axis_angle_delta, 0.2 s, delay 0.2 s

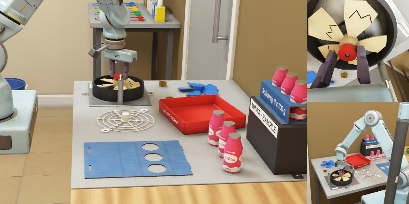R 434 264 71, 0 0 -100, -79 61 0, 40. Base. Camera 319 -1387 572, 14 93 -34, 99 -14 4

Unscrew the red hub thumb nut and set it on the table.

position: 1.4 0.8 0.0; rotation: 0.00 0.00 -1.00 52.6; gripper: 3.9
base: 0.0 0.0 0.0
